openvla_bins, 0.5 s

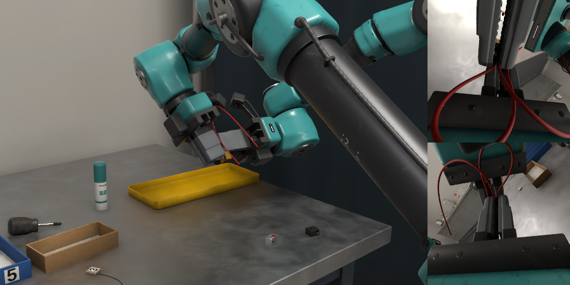R 17 4 1059, -80 11 -59, -49 45 75, 5. L -3 22 1024, 52 84 -16, 49 -44 -75, 5. Camera 437, 2 -96 -27

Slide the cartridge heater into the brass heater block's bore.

132 127 131 129 128 127 60 128 128 128 128 128 128 1
